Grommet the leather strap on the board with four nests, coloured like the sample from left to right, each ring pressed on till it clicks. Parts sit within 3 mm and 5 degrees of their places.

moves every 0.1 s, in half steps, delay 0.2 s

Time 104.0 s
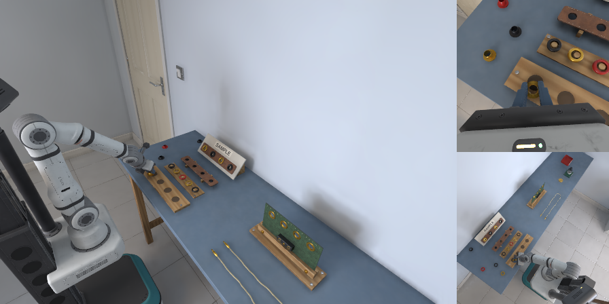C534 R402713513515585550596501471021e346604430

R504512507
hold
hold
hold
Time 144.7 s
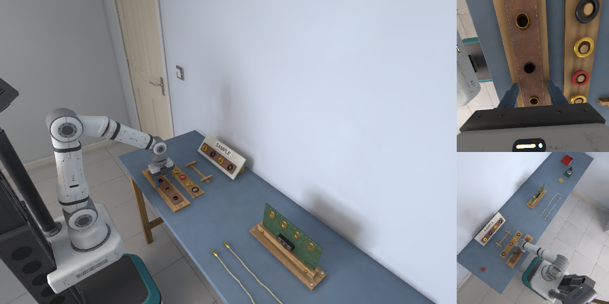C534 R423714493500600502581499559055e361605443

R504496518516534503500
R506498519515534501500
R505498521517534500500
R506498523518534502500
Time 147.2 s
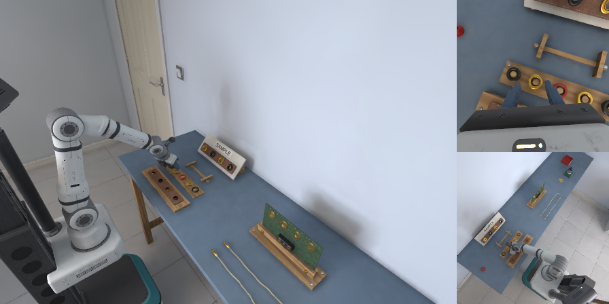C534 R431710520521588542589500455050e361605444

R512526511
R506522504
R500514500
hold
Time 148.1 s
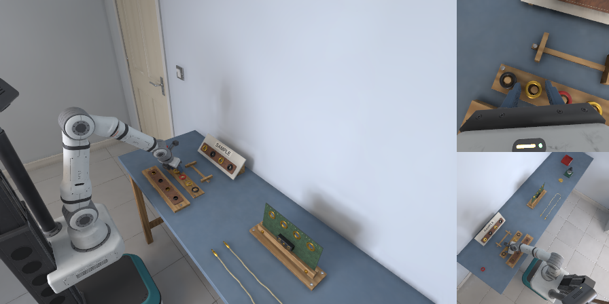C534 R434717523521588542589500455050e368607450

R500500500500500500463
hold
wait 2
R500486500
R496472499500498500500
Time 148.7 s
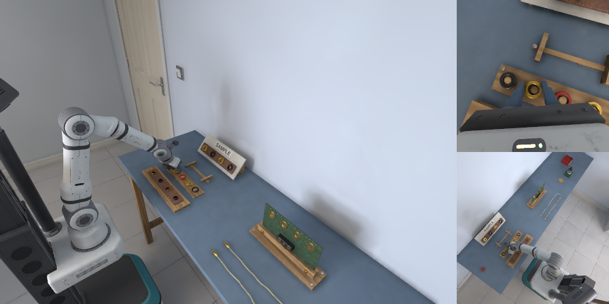C534 R434717523521588542589500455036e368607450

R473462495502494499500
R443466488500490500500
R413476481500488500500
R397492478500484500500
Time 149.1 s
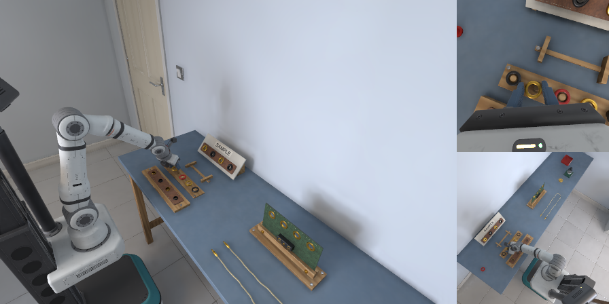C534 R432712523520588543590500457036e364606447

R397502478501484502500
R409506481501484502500
R439514487
R468520492500494500500
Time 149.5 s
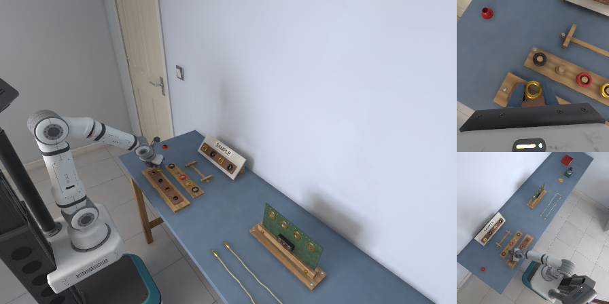C534 R410710518516588545594500467036e352604437

R489516498
hold
hold
hold
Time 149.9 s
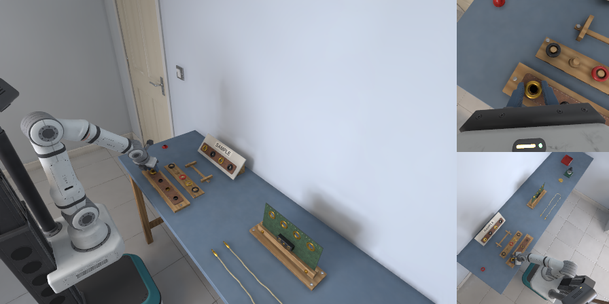C534 R404713516514588546596500471036e349604433

R503506501
R503512501
R503514501
R500512500
R500508500
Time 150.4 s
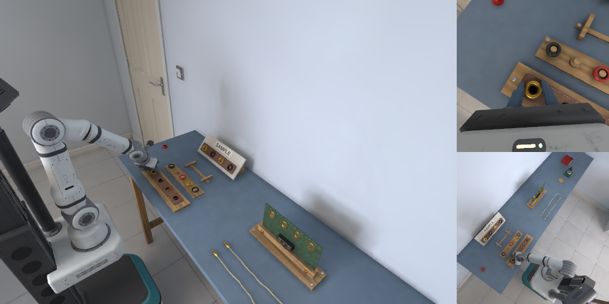C534 R404714517514588545596500471036e350604434

hold
hold
R500502500498500501510
R500502500498500501507
hold
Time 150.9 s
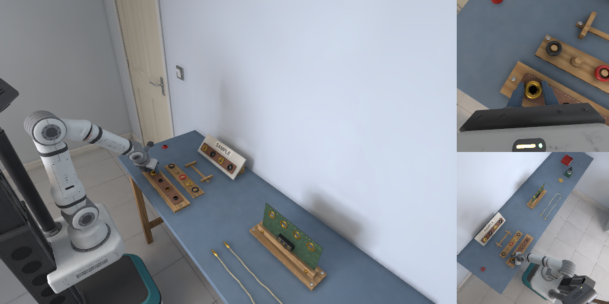C534 R404715517514588546596500471036e350604435

hold
R500498500
R500492500
R500488500
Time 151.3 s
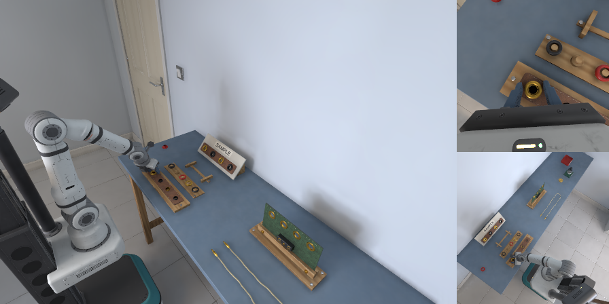C534 R404716517514588545596500471043e351604436

R500486500
R498490501
R500494500
R500498500
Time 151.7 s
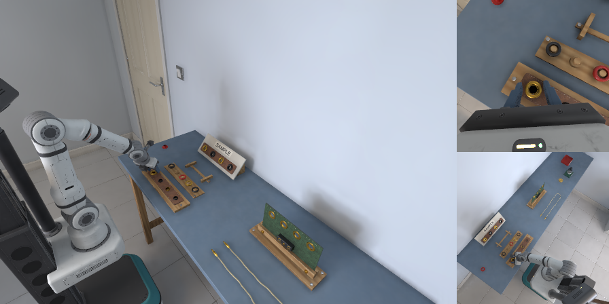C534 R404714517514588545596500471043e350604434

hold
R500500500500500500483
hold
hold
hold
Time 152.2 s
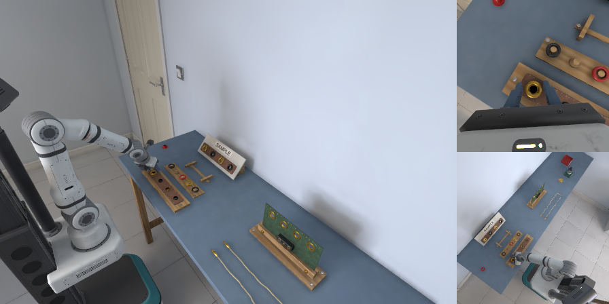C534 R404713517514588545596500471043e349604434

hold
hold
R500504500
R500510500
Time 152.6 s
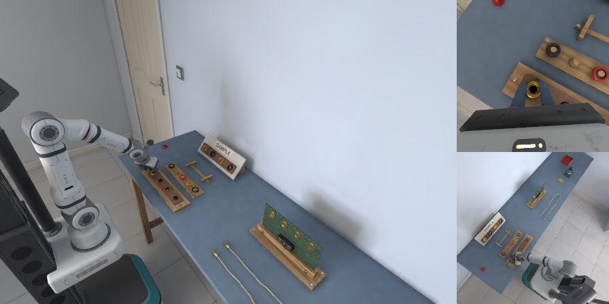C534 R404713517514588545596500471026e349604434

R500514500
R500518500
R500524500
R500530500
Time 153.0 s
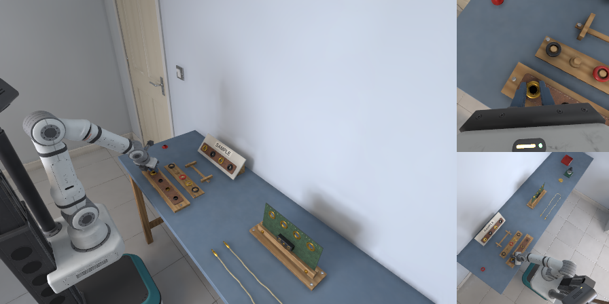C534 R404714517514588545596500471026e350603435

R500532500
R500532500
R500532500496500501500
hold
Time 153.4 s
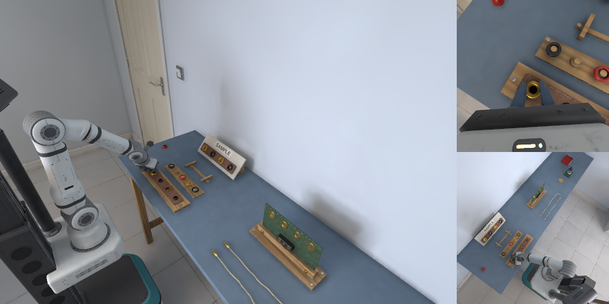C534 R404714517514587547596500471026e350603435

hold
hold
R500522500494500502510
R503510501494500502524
R509490508
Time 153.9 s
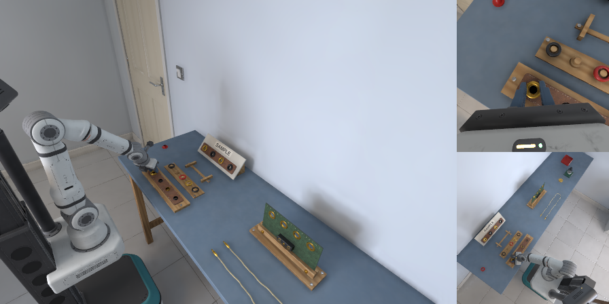C534 R404714517514587547596500471026e350603435

R520470516498502501500
R541466534500506500500
R561480547500508500500
R566498551500506500500
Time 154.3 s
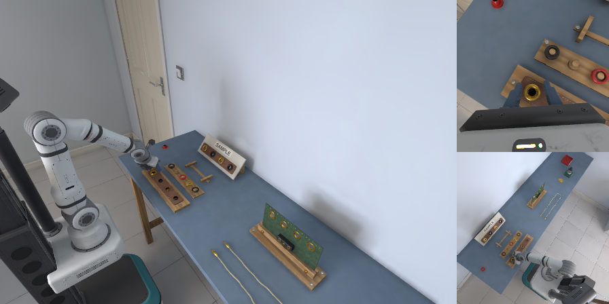C534 R405713518513588545596500471045e350604435

R557502544
R538500529502502499500
R524502519
R511500509499502498500
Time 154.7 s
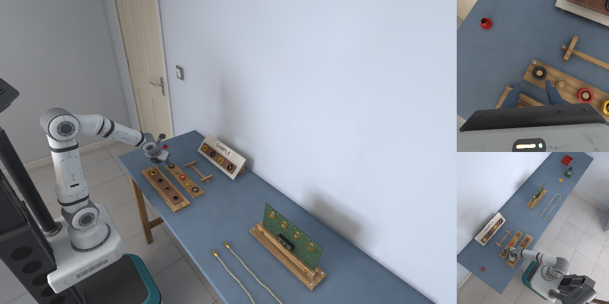C534 R418710528515588545594501467050e359605444

hold
hold
hold
hold
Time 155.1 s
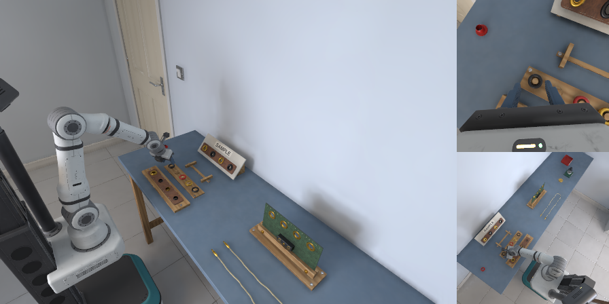C534 R422710531516588544594500466050e361605447

R504506507
R511512513
R515522518
R515528518
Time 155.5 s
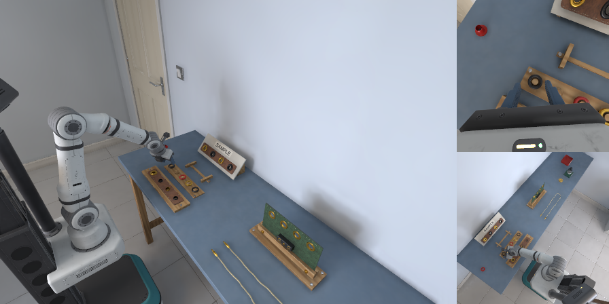C534 R422710531516588544594500466050e361605447

R509528514
R504524507
R501514502
R500506500
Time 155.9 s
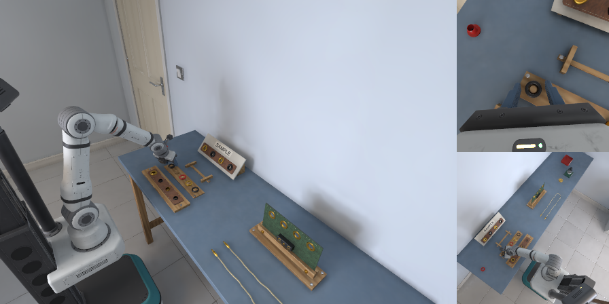C534 R425716535516588544594500466050e366607453

hold
R499498498500500500460
R500500500500500500460
R500500500500500500460
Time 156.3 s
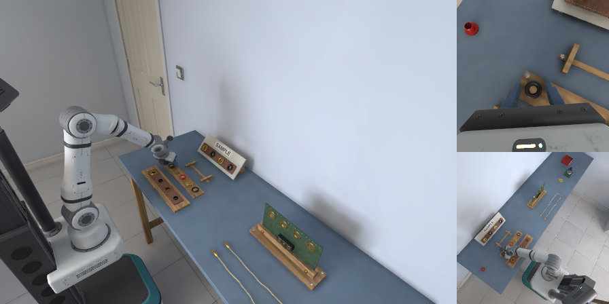C534 R425717535516588544594500466050e367607454

R500500500500500500460
R500498500500500500462
hold
R500500500
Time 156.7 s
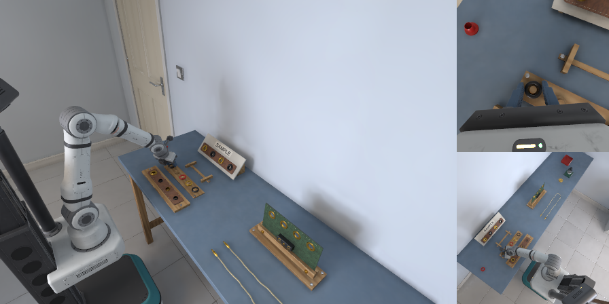C534 R425717535516588544594500466037e367607454

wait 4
R500488500
R499476496
R496464482500504500500
R491462463500506500500
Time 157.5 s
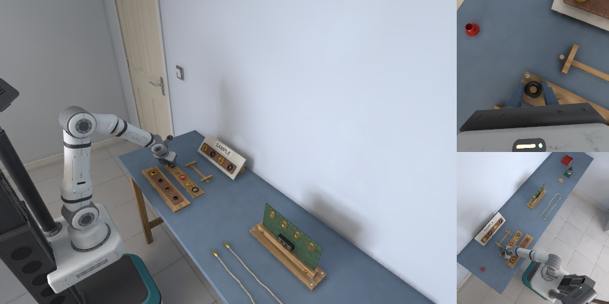C534 R425716535516588544594500466037e367607453

R485474433500508500500
R480490412500510500500
R477498402500512500500
R477500402500512500500
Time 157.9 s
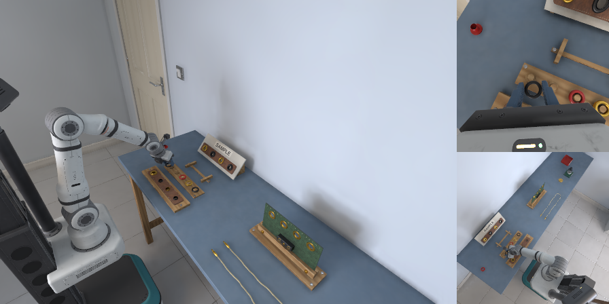C534 R423710525518588544592500461037e360605445

R481506414500510500500
R484512427498510501500
R490516453
R495518474
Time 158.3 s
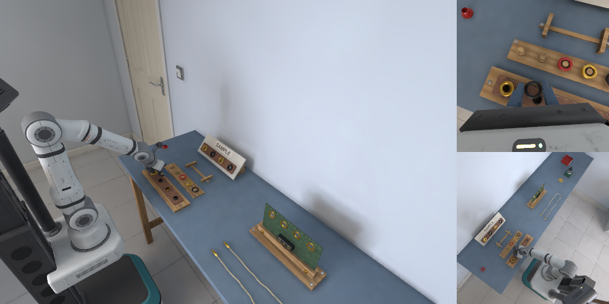C534 R418710507522588543589500455037e349604433

R499514492
hold
R500500500500502500500
hold
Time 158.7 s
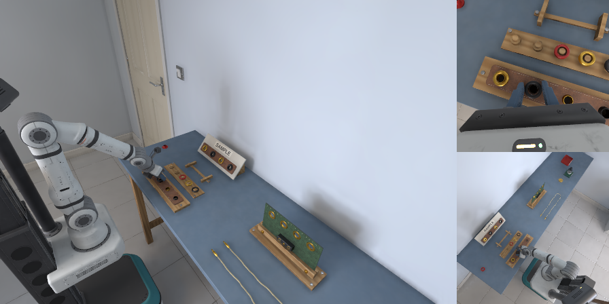C534 R417713501522588542588500453037e346604431

hold
R501504502
R501510502
R501514502
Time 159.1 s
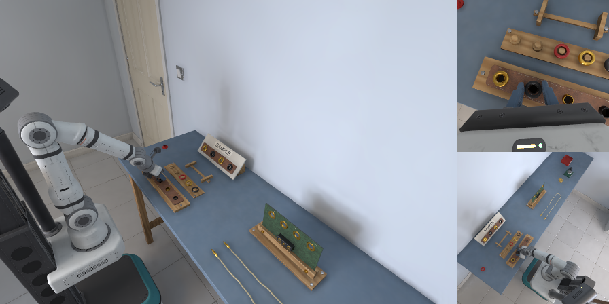C534 R417713501523588542588500452037e346604431

R500512500
R500508500
hold
hold
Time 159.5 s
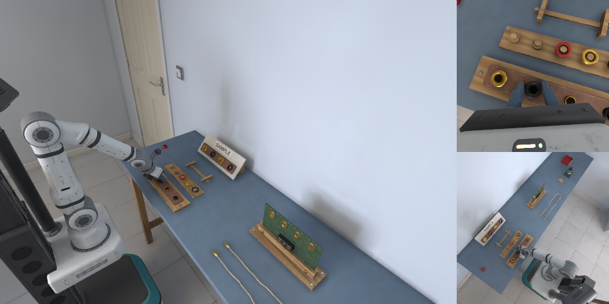C534 R417715501523588541588500452037e348604433

R500502500500500500510
R500502500500500500506
hold
hold
R500498500
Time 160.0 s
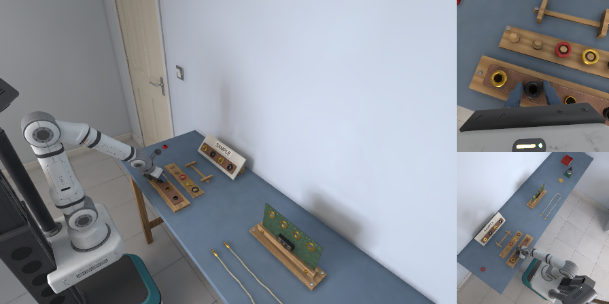C534 R417716501523588542588500452046e348604433

R500492500
R500486500
R502486499
R502490499
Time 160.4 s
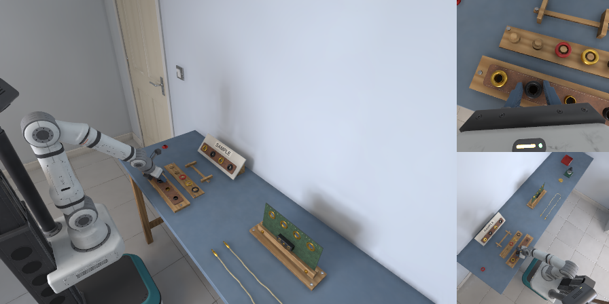C534 R417715501523588542588500452043e348604432

R500494500
hold
hold
R500500500500500500483
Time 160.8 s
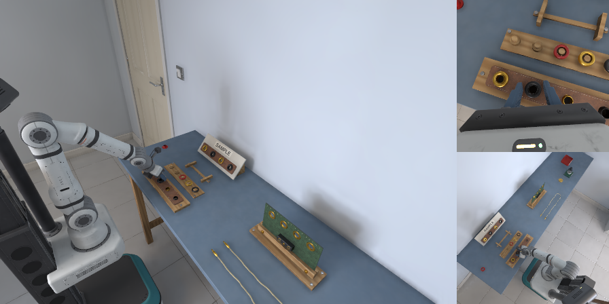C534 R417713501523588542588500452043e346604431

hold
hold
hold
hold
hold
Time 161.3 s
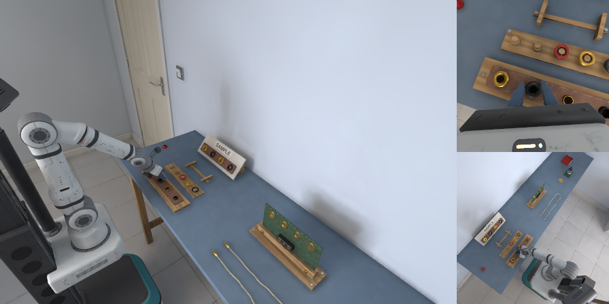C534 R417713501523588542588500452029e346604431

R500504500
R500510500
R500514500
R500518500
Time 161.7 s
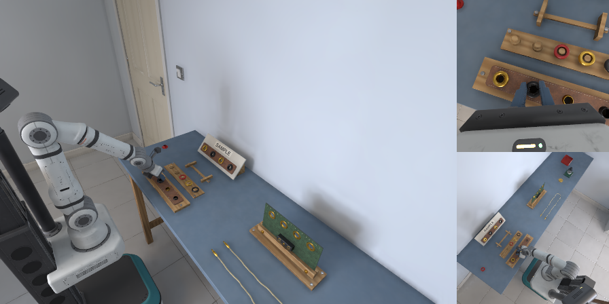C534 R417713501523588542588500452026e346604431

R500524500
R500530500
R500532500
hold
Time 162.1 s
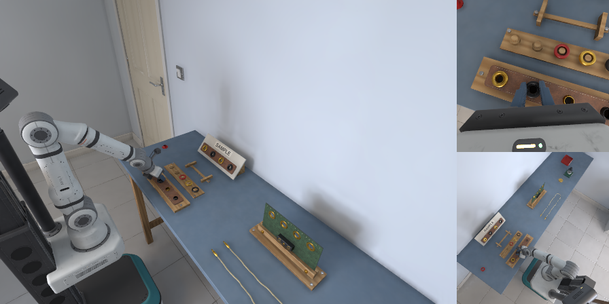C534 R417714501524587543588500452026e347603432

R501532502
hold
hold
R501522502494500502510
R503510501
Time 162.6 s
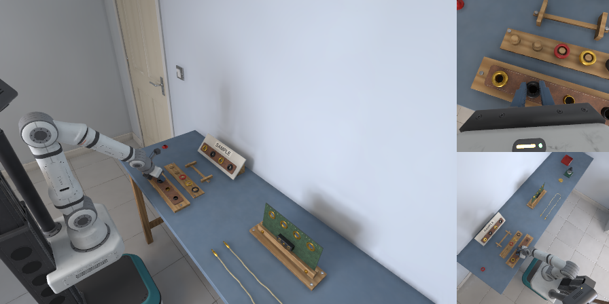C534 R417714501524587543588500452026e347603432

R515488499
R527470497498504501516
R556468491500512500500
R578482486500518500500
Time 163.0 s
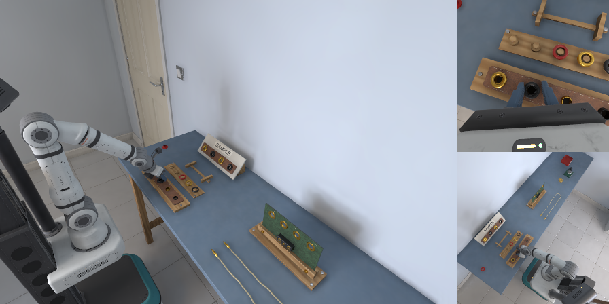C534 R419713501523588541588500452040e347604432

R592496485500520500500
R594500485500520500500
R586502485500518500500
R574502487499514498500
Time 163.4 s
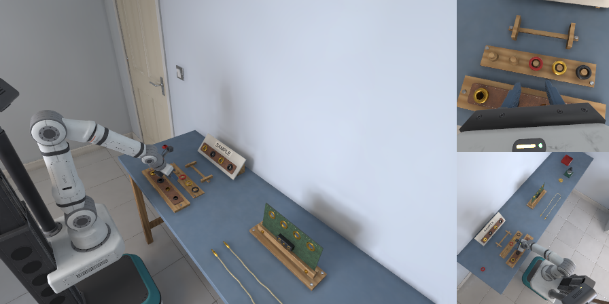C534 R435709498528588539581500441050e352604436

R554500490499510498500
R533500493
R514500497500502500500
R504500499500502500500
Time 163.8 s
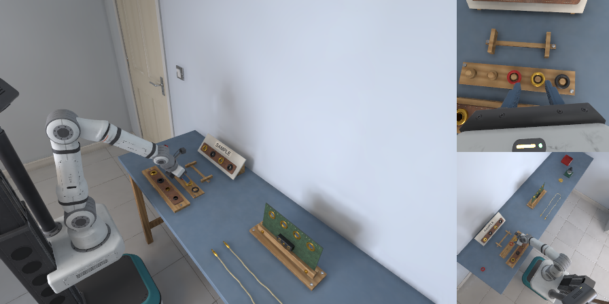C534 R448710496531588536576500435050e362605440

hold
hold
R506504504
R514512510
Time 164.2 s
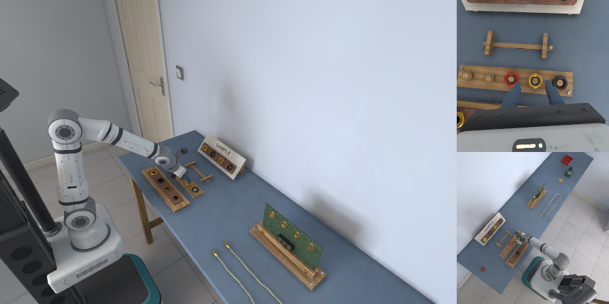C534 R450710496531588535575500434050e363605441

R522522514
R522528514
R513528508
R505524502
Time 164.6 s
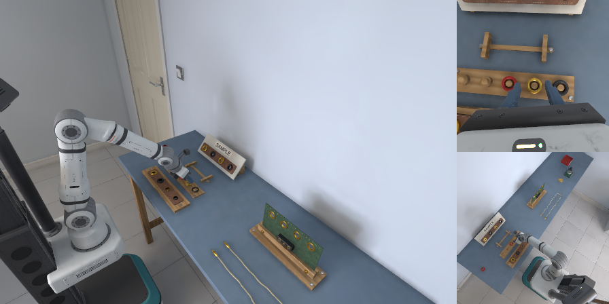C534 R453713498531588535575500434050e367606442

R500514500
R500504500
hold
R500498500500500500460
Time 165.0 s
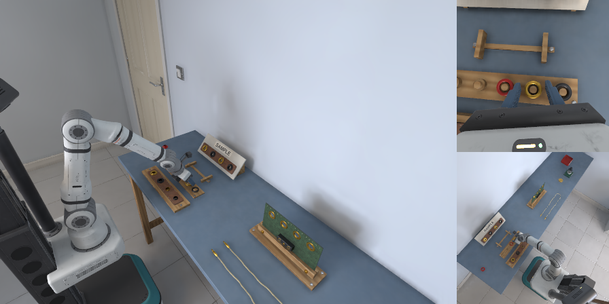C534 R455717498531588535575500434050e371607445

R500500500500500500460
R500500500500500500460
R500500500500500500460
R500500500500500500463
hold
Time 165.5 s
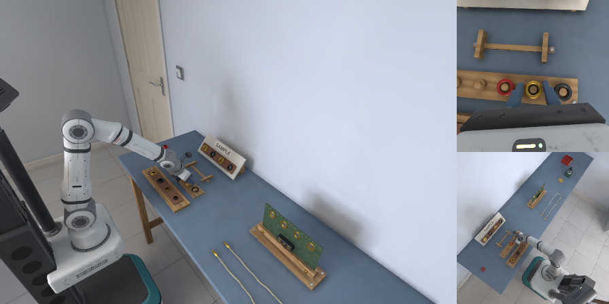C534 R455717498531588535575500434041e371607445

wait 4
R500488500
R497474497
R479464488
R456464477
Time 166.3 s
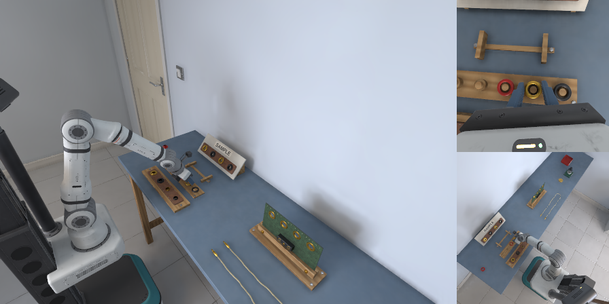C534 R455716498531588535575500434036e371607445

R430474463500498500500
R415490455
R414504453500498500500
R425510460
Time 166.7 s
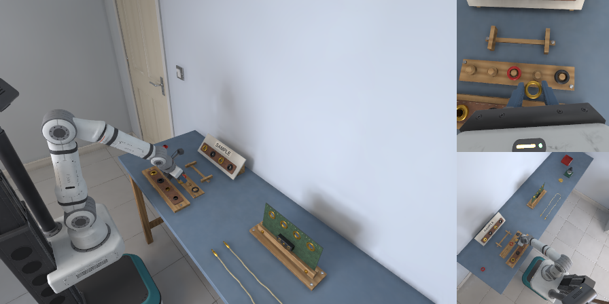C534 R444709493531588536575500434036e360604439

R449516473
R474520486
R492514494
hold
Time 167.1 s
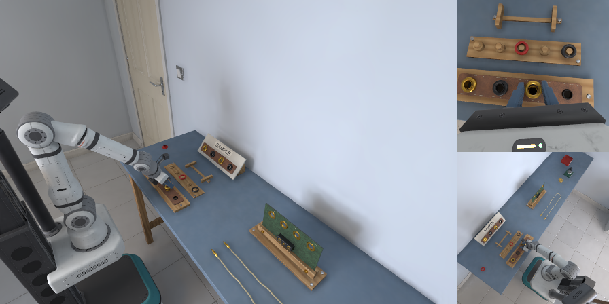C534 R431711486531588536576500434036e346604432

R500500500
hold
hold
R501504502
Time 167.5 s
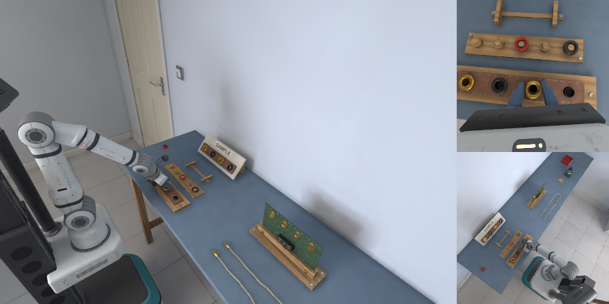C534 R430713485531588536576500435036e346604432

R501510502
R501514502
R500512500
R500508500
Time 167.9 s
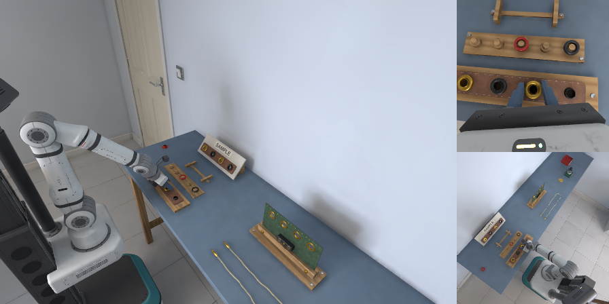C534 R430714485531588536576500435036e347604432

hold
hold
R500504500500500500510
R500504500500500500507
hold
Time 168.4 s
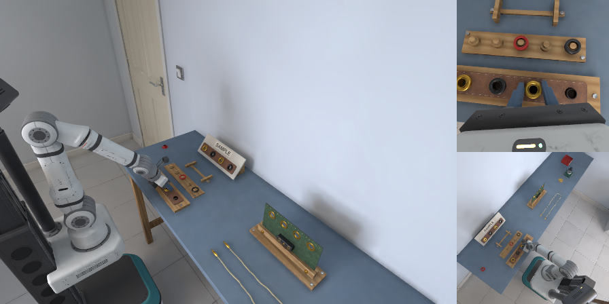C534 R430715485531588536576500435036e348603433

hold
R501498502
R503492501
R503486501
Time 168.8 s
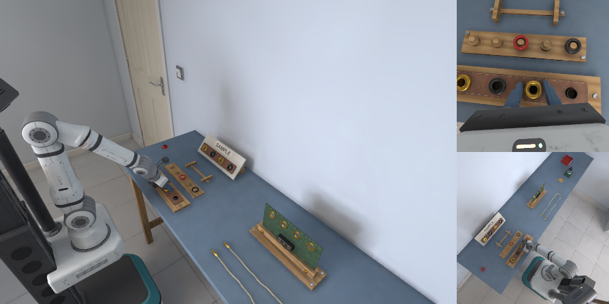C534 R430716485531588536576500435043e348604433

R500484500
R500490500
R500496500
hold
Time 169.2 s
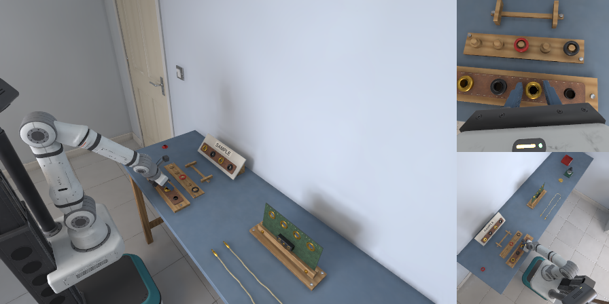C534 R430714486531588536576500435043e347604432

R500498500500500500483
hold
R500500500
hold
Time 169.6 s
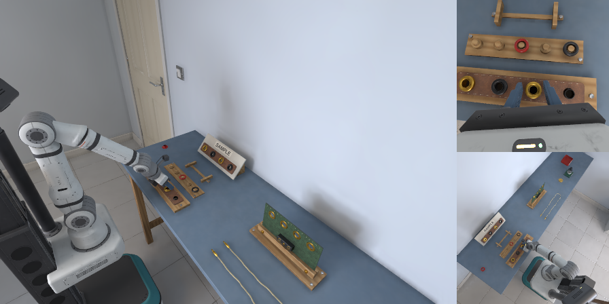C534 R430713486531588536576500435041e346604432

hold
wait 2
R500506500
R500512500
R500518500
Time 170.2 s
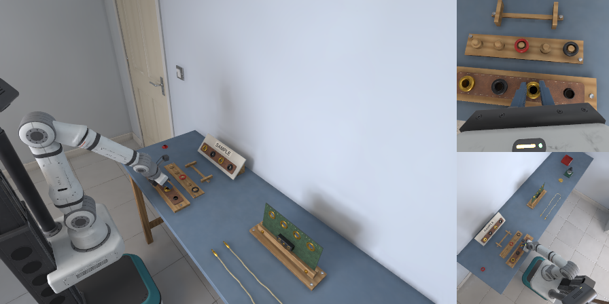C534 R430713486531588536576500435026e346604432

R500520500
R500526500
R500530500
R500532500
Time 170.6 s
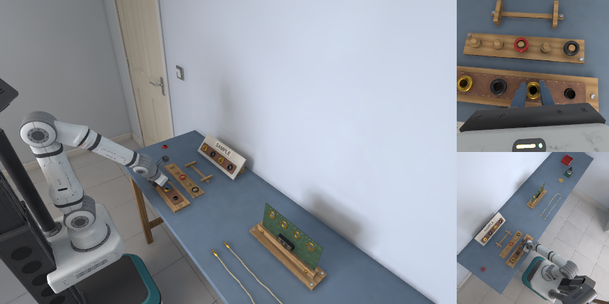C534 R430714485532587537576500435026e348603433

hold
hold
R500520500495500504510
R504506501495500504524
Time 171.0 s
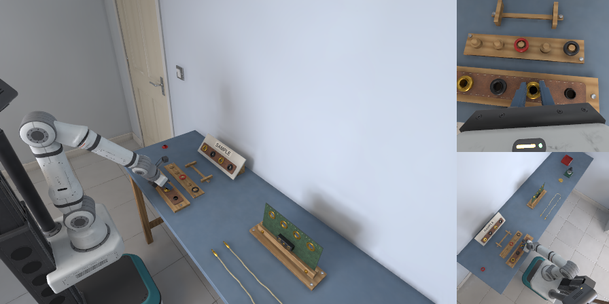C534 R430714485533587538576500435026e348603433

R523484499497502503500
R547466496498506501500
R576470495498510501500
R595486495500514500500
